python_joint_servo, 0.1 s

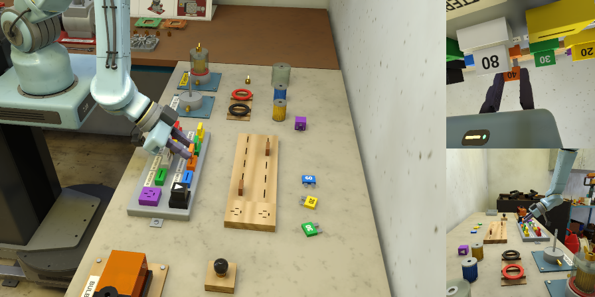R joints 19 44 -26 124 -38 -62 45, 529 -264 71, 77 0 -64, -1 100 -1, 27. Torso joints 507. Camera 709 -975 620, -11 79 -61, 99 14 0
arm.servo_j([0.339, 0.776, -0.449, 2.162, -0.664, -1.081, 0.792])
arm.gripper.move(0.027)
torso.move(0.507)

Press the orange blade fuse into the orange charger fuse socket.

arm.servo_j([0.349, 0.800, -0.437, 2.162, -0.629, -1.107, 0.771])
arm.gripper.move(0.000)
